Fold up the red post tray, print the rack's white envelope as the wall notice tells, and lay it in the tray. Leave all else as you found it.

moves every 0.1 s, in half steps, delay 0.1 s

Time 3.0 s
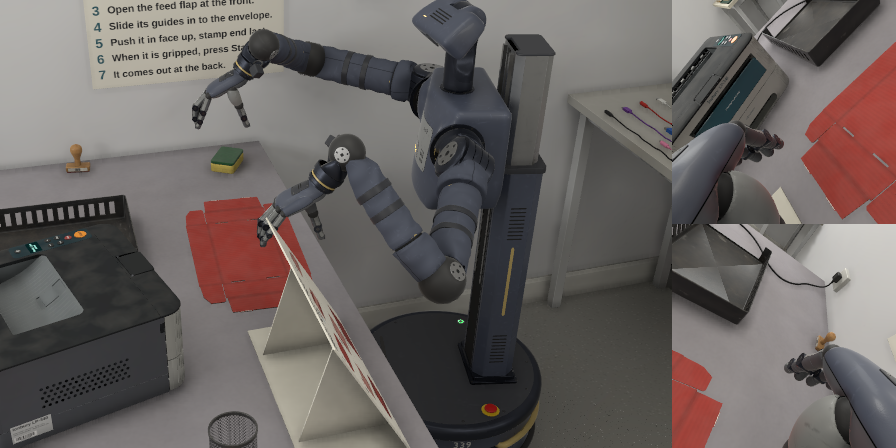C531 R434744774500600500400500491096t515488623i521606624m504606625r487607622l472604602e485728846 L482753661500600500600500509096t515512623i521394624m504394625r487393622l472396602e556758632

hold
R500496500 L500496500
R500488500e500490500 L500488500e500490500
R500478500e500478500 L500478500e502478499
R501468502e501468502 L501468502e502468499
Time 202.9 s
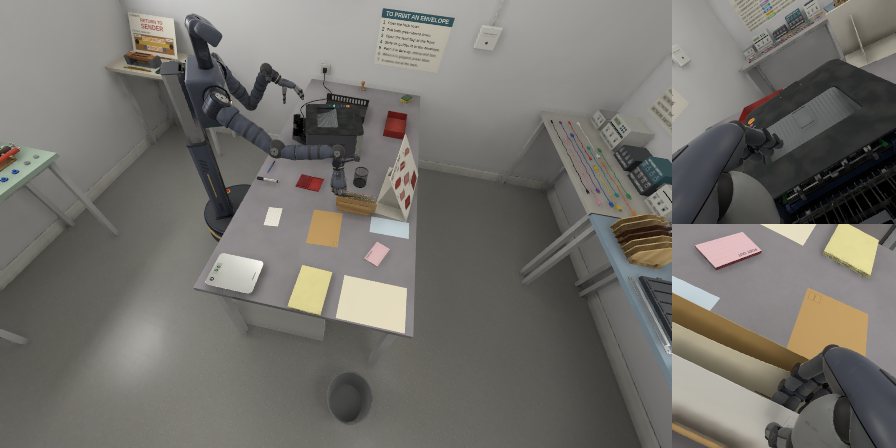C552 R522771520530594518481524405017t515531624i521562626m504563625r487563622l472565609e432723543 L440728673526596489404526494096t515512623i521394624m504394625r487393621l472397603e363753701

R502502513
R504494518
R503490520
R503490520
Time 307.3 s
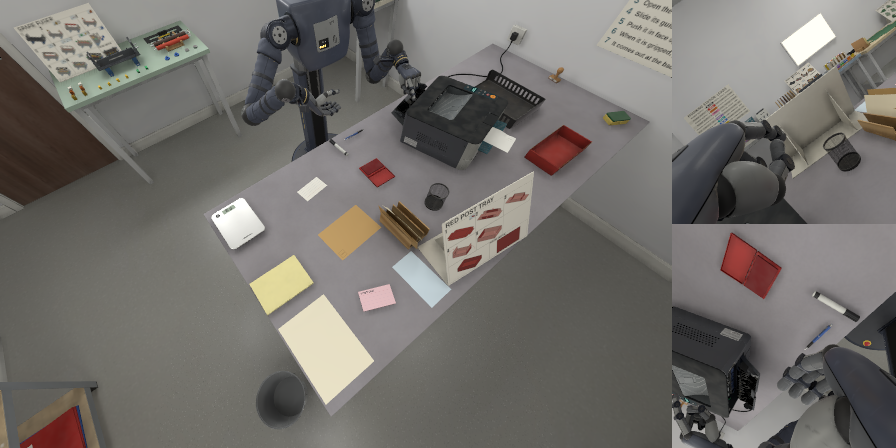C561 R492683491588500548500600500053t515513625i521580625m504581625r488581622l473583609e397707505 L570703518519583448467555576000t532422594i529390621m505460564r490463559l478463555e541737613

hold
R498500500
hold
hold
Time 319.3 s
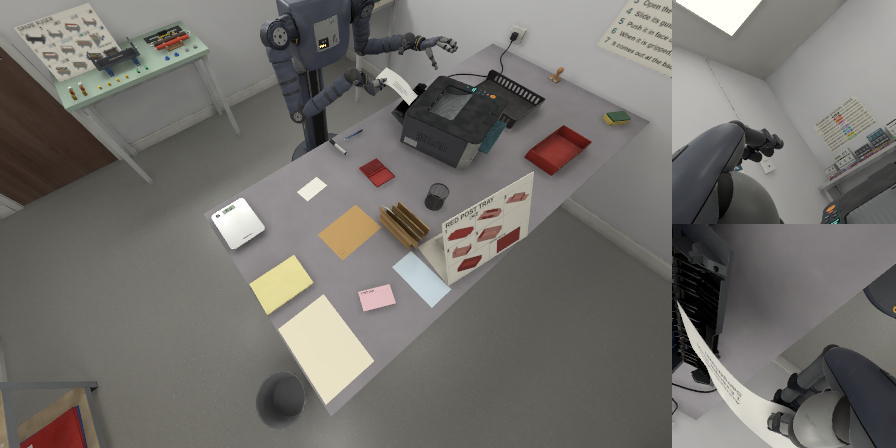C561 R548721575579500561500600500000t515540626i522552626m504551626r488547622l473549610e443735537 L618702581564547438467589533096t515513623i521394624m504394626r488393622l472396602e527730668

R451438439492498500500 L469588507491494490500
R452450427485498499500 L472586504491494490500
R451458419484498500500 L498566490495496495500
R452462415482498500500 L525546476
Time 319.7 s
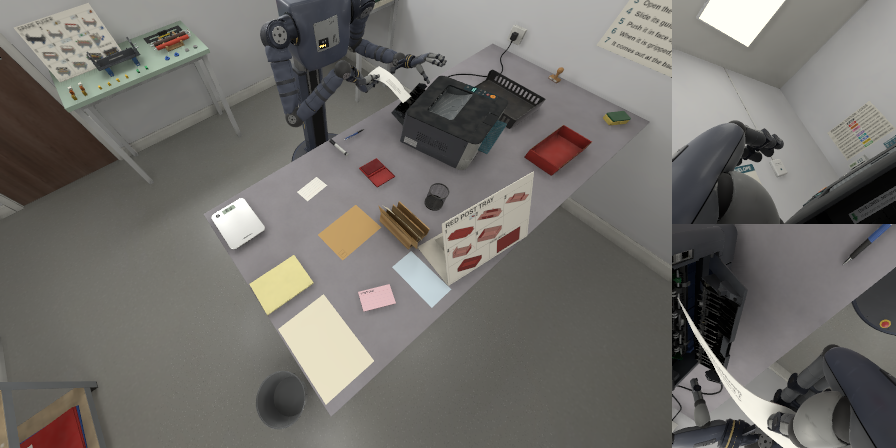C561 R537708560579505562500600492000t515540626i522552626m504551626r488547622l473548610e439731526 L612720582570538439472593525096t515513623i521394624m504394626r488393622l472396602e516727673

R453466412482498500500 L538538469500500500500
R454466414482498502500 L540536470
R452466417482498500500 L532524476
R452466415482498500500 L523514482t500501500
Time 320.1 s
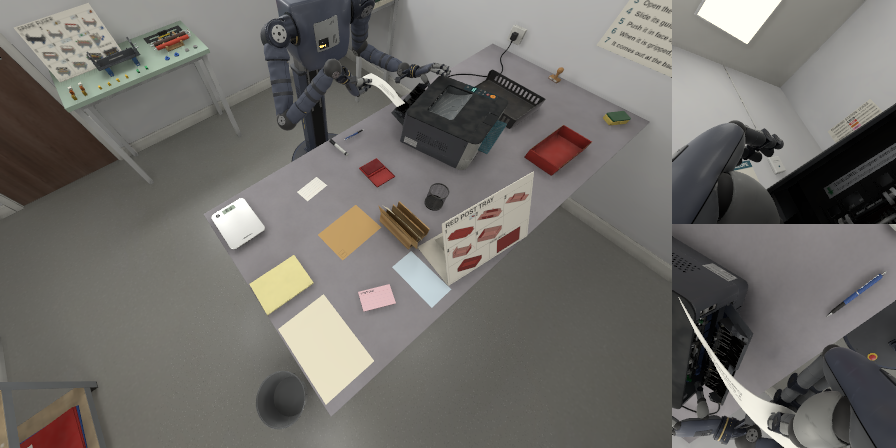C561 R527701541578514561499598479000t515540626i522552626m504551626r488547622l473548610e432723513 L620728575570537439472593525096t515512623i521394624m504394626r488393622l472396602e523730668

R452466415482500500500 L516504488
R452466417482500500500 L510500491
R452466417480498501500 L507494494
R452466417480498501500 L504488499
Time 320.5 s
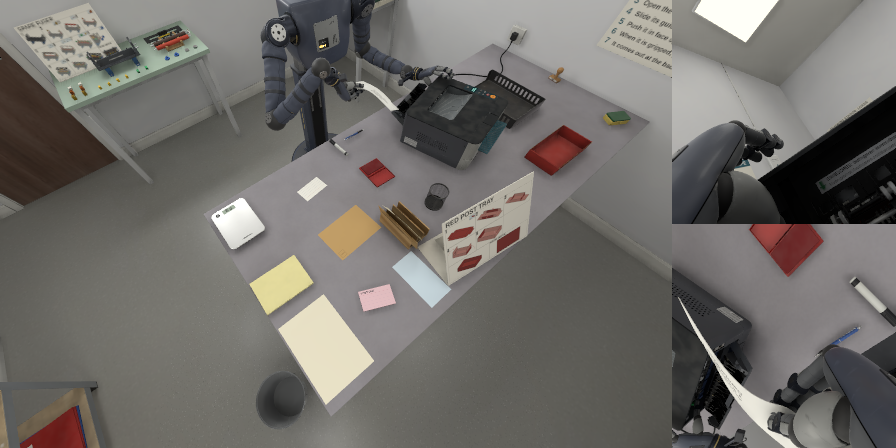C561 R516694522577523559499594465000t515540626i522552626m504550626r488547622l473548610e422715503 L623729573570537439472593525096t515513623i521394624m504394626r488393622l472396602e527732665

R454466416480498501500 L502480500t500498501
R454466416478498501500 L502476500t500496502
R456466418474496502500 L502474500t500493502
R462466423470494503500e464450477 L500478498t500493502
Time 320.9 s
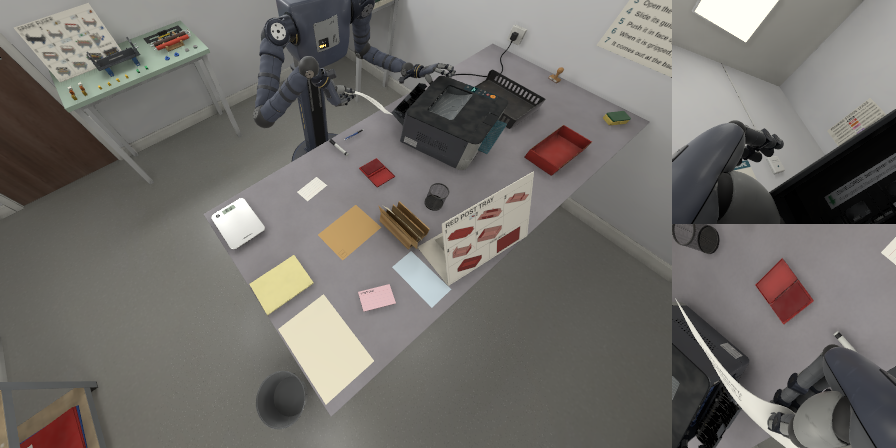C561 R506687503576533556500586449000t515540626i522552626m504550626r488547622l473548610e412705497 L624725573570537439472593525096t516516622i521394624m504394626r488393622l472396602e527732664

R473470434468494503500e462444478 L498488500t499494502
R483476451466492504500e473452482 L495490505
R490482465464492502500e489470488 L481488517497500497500t499492503
R497484478466490502500 L467484528494500493500t499491503
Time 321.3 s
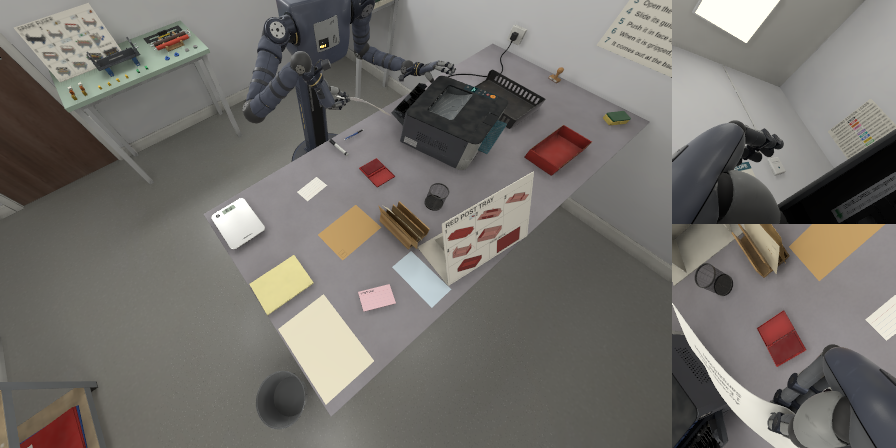C561 R500681489571550549502568427000t515540626i522552626m504550626r488547622l473548610e405693492 L622722574570536439473593524096t516512623i521394624m504394626r488393622l472396602e525732665

R503488487466490504500 L453480537491500490500t499495501
R508492492466490504500 L443474536490502490500
R511492495466490504500 L436482496495504495500t499503499
R512492497466490504500 L431492450500506500500t500505499
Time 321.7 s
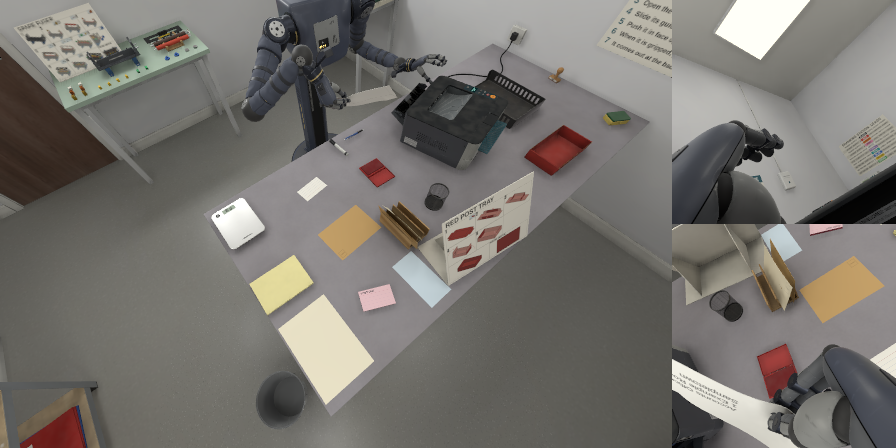C561 R502679487566564540507547412000t515540626i522552626m504550626r488547622l473548610e407690490 L609717579572528436479596519096t515507624i521394624m504394626r488393622l472396602e516728671

R511494495466490504500 L432496427502506502500t500505499
R513496495466490504500 L432498425502508502500
R512494499466488504500 L434500425503508503500
R512494499466488506500 L437504424503508503500
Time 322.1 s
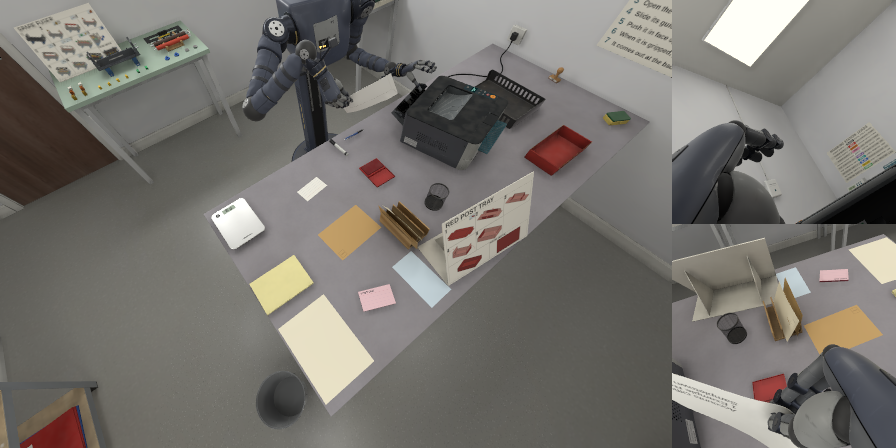C561 R504678485562573528513526404000t514540626i522552626m504550626r488547622l473548610e408688489 L596717564568530434479595522096t515512623i521394624m504394626r488393622l472396602e509732664

R512494497466490504500 L441508421505508503500
R512494497466490504500 L444512418505510505500
R510496498468490503500 L446514418506510507500e482510449
R512496499468488503500 L452516423505508505500e486508450
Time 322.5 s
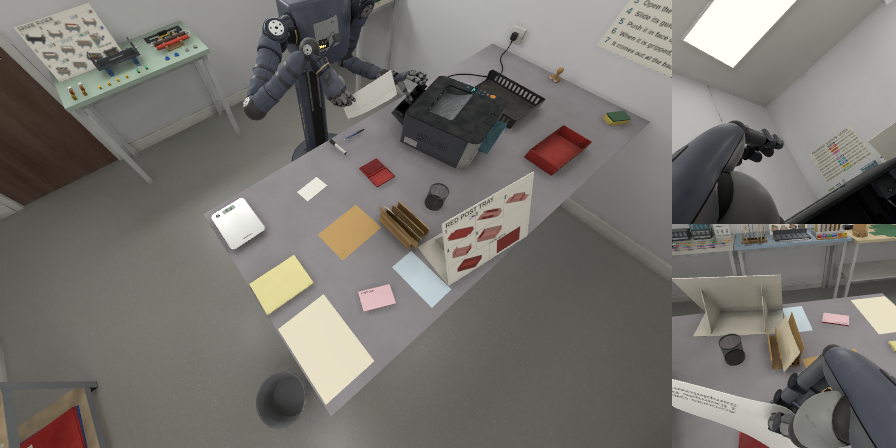C561 R506677484557581511522498402000t514540626i522552626m504550626r488547622l473548610e409686488 L582719544563536431476593527096t515512623i521394624m504394626r488393622l472396602e500736648

R512494499466488504500 L485524442e512510464
R510494500466490504500 L520534463e545514483
R512496499466490504500e504508501 L538538471e564514492
R514496499466488504500e503512503 L541538472e561512488
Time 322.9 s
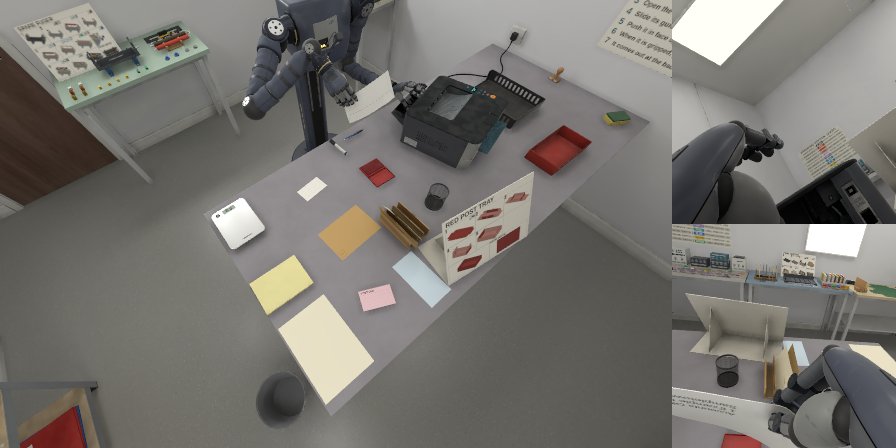C561 R508676483555584496529477407000t514540626i522551626m504550626r488547622l473548610e409686488 L582725534561537430476593528096t515512623i521394624m504394626r488393622l472396602e504738643

R512498497466488504500 L534526478e544508486
R508498498466490504500 L523514482e528504487
R508496500466490504500 L514504489
R510496500466490504500 L511500493
